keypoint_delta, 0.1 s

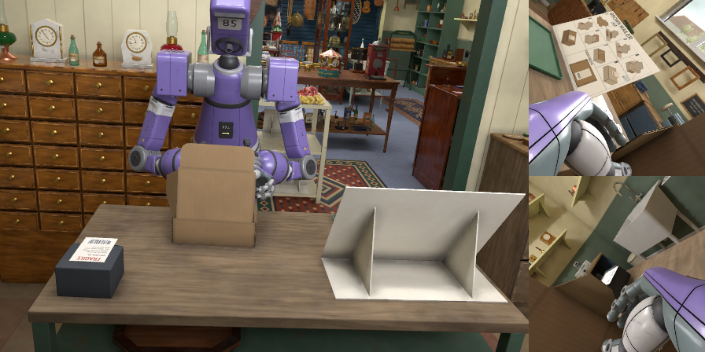R -182 518 1281, 43 9 -90, -90 12 -42, 22, tips 15 28 125, 24 65 125, 6 65 125, -10 40 66. L 0 497 1274, -39 8 -92, -92 -12 38, 21, tips 14 -29 125, 23 -65 126, 6 -65 125, -10 -40 66. Base. Camera 630, 2 33 94, 100 -7 0

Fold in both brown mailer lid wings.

R485485513501512502510511504t500501500i500500500m500500500r501500500 L515486513498512503489511505t500500500i500502500m500499500r500500500 B500500500
